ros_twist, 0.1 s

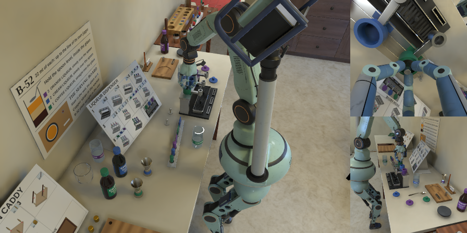R 310 -231 165, 2 1 -100, -26 97 0, 14, tips 0 -16 145, 12 7 146, -14 8 146. Base. Camera 42 982 1094, 20 -71 -68, -96 -27 0

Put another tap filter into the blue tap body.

twist: {linear: {x: 0.007, y: 0.013, z: 0.080}, angular: {x: 0.00, y: 0.00, z: 0.00}}
gripper: {position: 0.031}
thumb: {thumb_x: 0.000, thumb_y: -0.021, thumb_z: 0.000}
index: {index_x: 0.000, index_y: 0.000, index_z: 0.000}
middle: {middle_x: -0.010, middle_y: 0.000, middle_z: 0.000}
cmd_vel: {linear: {x: 0.000, y: 0.000}, angular: {z: 0.00}}
